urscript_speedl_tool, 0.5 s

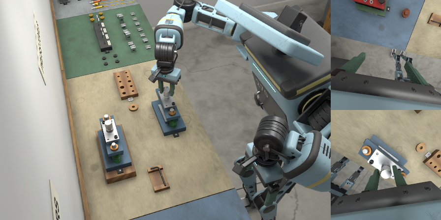R -33 1019 1094, 0 100 0, -92 0 39, 37. L 223 856 536, 0 100 0, -30 0 96, 110. Base. Camera 2060, -3 72 70, 100 4 0

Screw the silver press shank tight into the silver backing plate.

speedl(in_tool([-0.002, 0.001, 0.005, 0.00, 0.00, 0.00]), a=5) # right
rq_move(170) # right
speedl(in_tool([0.000, 0.000, 0.000, 0.00, 0.00, 0.00]), a=5) # left
rq_move(0) # left
set_base([0.000, 0.000, 0.000])
